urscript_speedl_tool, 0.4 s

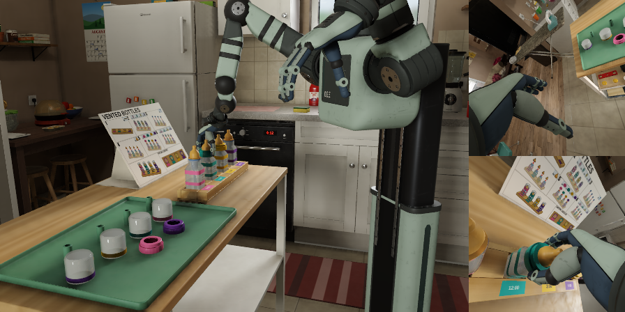R -100 311 1415, 1 100 0, -63 1 77, 50, tips 13 8 104, 20 71 105, 5 71 105, -8 36 47. L 120 48 622, 0 100 0, 96 0 26, 81, tips 13 10 103, 18 -89 104, 3 -90 105, -11 -90 102. Base. Camera 442, 0 23 97, 100 1 0

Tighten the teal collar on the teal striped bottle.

speedl(in_tool([0.001, 0.000, -0.001, -0.01, 0.01, 1.96]), a=5) # right
rq_move(143) # right
set_thumb([0.000, 0.000, 0.000]) # right
set_index([0.000, 0.000, 0.000]) # right
set_middle([0.000, 0.000, 0.000]) # right
set_ring([0.000, 0.000, 0.000]) # right
speedl(in_tool([0.000, 0.001, 0.000, 0.00, 0.00, 0.00]), a=5) # left
rq_move(0) # left
set_thumb([0.000, 0.000, 0.000]) # left
set_index([0.000, 0.000, 0.000]) # left
set_middle([0.000, 0.000, 0.000]) # left
set_ring([0.000, 0.000, 0.000]) # left
set_base([0.000, 0.000, 0.000])
